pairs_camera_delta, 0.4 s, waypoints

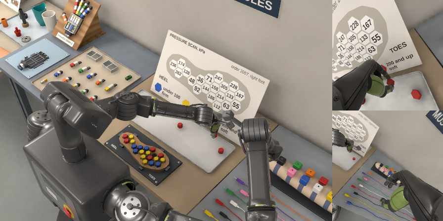R 271 154 1254, -11 77 63, 71 -38 59, 38, tips 15 21 124, 24 73 125, 6 73 125, -10 40 66, -21 39 59. L 206 93 1753, 3 70 71, -43 65 -63, 7, tips 15 -30 125, 15 -61 126, 7 -44 68, -10 -41 61, -22 -40 55. Base. Camera 1373, -4 -70 -71

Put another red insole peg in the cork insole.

R: position x=+0 y=+0 z=+0 grip=-1 thumb thumb_x=+0 thumb_y=+0 thumb_z=+0 index index_x=+0 index_y=+1 index_z=+0 middle middle_x=+0 middle_y=+0 middle_z=+0 ring ring_x=+0 ring_y=+0 ring_z=+0 little little_x=+0 little_y=+0 little_z=+0 | L: position x=+1 y=+13 z=+15 rotation rx=+0.2 ry=+0.1 rz=-0.1 grip=-7 thumb thumb_x=+0 thumb_y=-6 thumb_z=-1 index index_x=+1 index_y=+5 index_z=-1 middle middle_x=+0 middle_y=+0 middle_z=+1 ring ring_x=+0 ring_y=+0 ring_z=+0 little little_x=+0 little_y=+0 little_z=+0 | base forward=+0 left=+0 turn_left=+0.0
